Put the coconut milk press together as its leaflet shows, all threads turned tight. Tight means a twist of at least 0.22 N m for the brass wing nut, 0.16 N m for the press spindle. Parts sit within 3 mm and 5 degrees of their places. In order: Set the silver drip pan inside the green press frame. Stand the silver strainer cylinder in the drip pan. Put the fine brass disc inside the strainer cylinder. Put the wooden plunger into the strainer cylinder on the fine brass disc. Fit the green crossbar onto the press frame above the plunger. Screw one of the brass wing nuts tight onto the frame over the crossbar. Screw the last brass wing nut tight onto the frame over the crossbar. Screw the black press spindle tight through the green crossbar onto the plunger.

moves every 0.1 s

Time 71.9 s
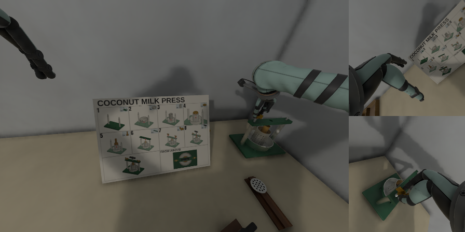C535 R592564353500600500593500538007t514522604i515546605m505538553e610524279 L449516288500600500521500402081t513510603i518411604m503410605e393497228

R501500500
R499501499
R499504498
R500505498
R500504499
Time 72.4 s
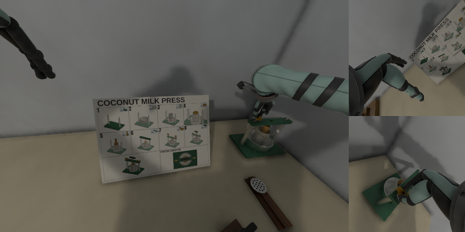C535 R592567353500600500593500538007t514522604i515546605m505538553e610524279 L449516288500600500521500402081t513510603i518411604m503410605e393497228

hold
hold
hold
R499502499
R499505499
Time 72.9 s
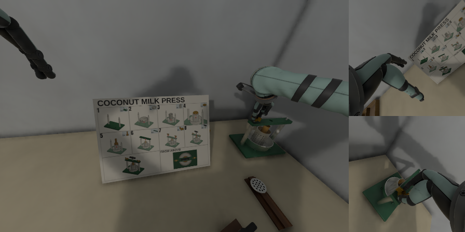C535 R592569353500600500593500538007t513522604i515546605m505538553e610525279 L449516288500600500521500402081t513510603i518411604m503410605e393497229

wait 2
R500500499
Rt502511498
Rt502508498i501493497
R501498500t501503499i500498499
R501497500t500499500i500501500
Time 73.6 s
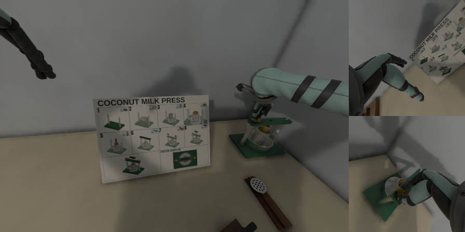C535 R592569353500600500593500538009t513521604i515546605m505538553e610525280 L449516288500600500521500402081t513510603i518411604m503410605e393497229

R501497500t500499500i500502500
Rt500499500i500502500
R500498497t500499499i500503500
R498498494t500496500i499508501m500500501
R496498490t500490500i499515501m500501503
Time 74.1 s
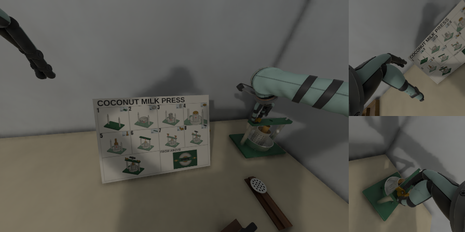C535 R592568352500600500593500538016t513517604i514553605m505538554e611525279 L449516288500600500521500402081t513510603i518411604m503410605e393497228

R494498487t500486500i499519500m500500505
R489498484t500485500i499519500m500500505e499493497
R482498484t500491500m500500504e497494500
R475498488500496500500t500497500m500499504e495497504
R472498495499491500500t500501500m500499503
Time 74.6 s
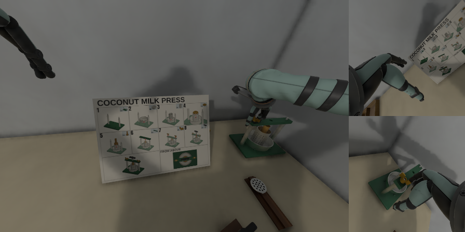C535 R583568345500600501591500542043t513502604i512578605m505537561e611523277 L449515288500600500521500402081t513510603i518411604m503410605e393497228

R478498505499488500500
R487498515500488500500m500500501
R501499519500488500500i503498500m500500501
R514499516500488500500i503500500
R523498504501488500500i502502500
